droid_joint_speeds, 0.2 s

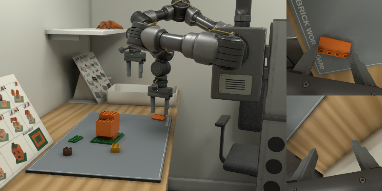R joints 120 18 -125 86 -67 30 -97, 590 -210 976, 0 0 -100, 95 -32 0, 67. L joints 98 -14 -107 94 -70 7 94, 409 -80 830, 0 1 -100, 97 -23 0, 61. Torso joints 665. Base. Camera -65 1488 1242, 33 -92 -20, -94 -34 2

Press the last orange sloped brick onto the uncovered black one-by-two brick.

[0.00, 0.00, 0.00, 0.00, 0.00, 0.00, 0.00, 0.40, -0.06, -0.01, -0.04, -0.01, 0.03, -0.07, 0.00, 0.44, 0.000, 0.000, 0.000, 0.00]
